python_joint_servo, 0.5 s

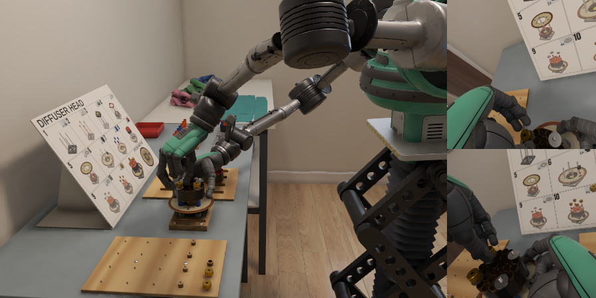R joints 42 25 -67 84 31 -16 85, 527 96 878, 1 86 -51, 100 0 1, 44, tips 18 7 125, 16 87 126, 6 44 72, -10 41 64, -21 39 58. L joints 104 30 -121 97 57 -72 110, 549 137 929, 0 0 -100, -85 -52 0, 19, tips 14 -30 125, 24 -64 125, 6 -64 125, -10 -43 60, -22 -39 55. Torso joints 313. Base. Camera 372 929 1296, 9 -94 -34, -100 -8 -2
right.servo_j([0.737, 0.444, -1.173, 1.474, 0.548, -0.285, 1.486])
right.gripper.move(0.044)
right.move_thumb(0.018, 0.007, 0.125)
right.move_index(0.016, 0.087, 0.126)
right.move_middle(0.006, 0.044, 0.072)
right.move_ring(-0.010, 0.041, 0.064)
right.move_little(-0.021, 0.039, 0.058)
left.servo_j([1.808, 0.519, -2.109, 1.686, 1.002, -1.257, 1.916])
left.gripper.move(0.019)
left.move_thumb(0.014, -0.030, 0.125)
left.move_index(0.024, -0.064, 0.125)
left.move_middle(0.006, -0.064, 0.125)
left.move_ring(-0.010, -0.043, 0.060)
left.move_little(-0.022, -0.039, 0.055)
torso.move(0.313)
base.move(0.000, 0.000, 0.000)

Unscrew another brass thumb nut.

right.servo_j([0.739, 0.443, -1.176, 1.470, 0.547, -0.287, 1.486])
right.move_thumb(0.015, 0.007, 0.125)
right.move_index(0.015, 0.087, 0.126)
right.move_ring(-0.010, 0.041, 0.063)
left.servo_j([1.928, 0.721, -2.272, 1.733, 1.171, -0.535, 0.880])
left.gripper.move(0.020)
left.move_thumb(0.015, -0.030, 0.125)
left.move_index(0.024, -0.065, 0.125)
left.move_middle(0.007, -0.064, 0.125)
left.move_ring(-0.010, -0.041, 0.065)
left.move_little(-0.021, -0.039, 0.059)
torso.move(0.312)
